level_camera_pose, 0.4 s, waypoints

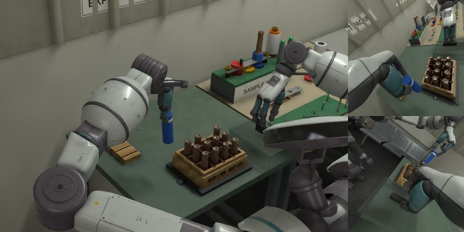R 366 985 1505, -4 100 -3, -78 -5 -62, 36, tips 21 30 154, 34 86 155, 9 86 155. L 3 869 1342, 8 100 4, -11 5 -99, 17, tips 21 -31 153, 23 -82 155, 9 -55 78. Base. Camera 1126, 2 55 84, 100 -3 0
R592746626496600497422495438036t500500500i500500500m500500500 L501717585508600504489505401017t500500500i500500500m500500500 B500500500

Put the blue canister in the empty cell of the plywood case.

Ri501500500m500499500 L533721610517598503489505401002t501488498i502512497
